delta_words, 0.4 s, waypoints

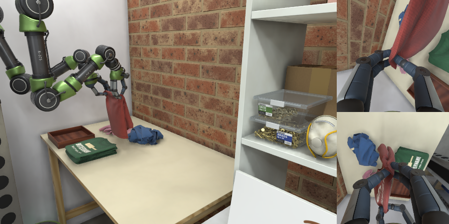R -262 274 1296, 1 100 0, -58 0 -82, 0, tips 0 -13 144, 12 3 146, -12 2 146. L -358 276 1412, 56 70 45, -36 69 -63, 1, tips 0 9 144, 12 -10 146, -12 -8 146. Base. Camera 587, 0 27 96, 100 0 0

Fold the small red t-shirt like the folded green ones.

R left 10 away 37 ccw 5t500529483i500476486m500476485 L left 19 away 28 ccw 5 close 1t500471482i500523488m500524487 B499505463
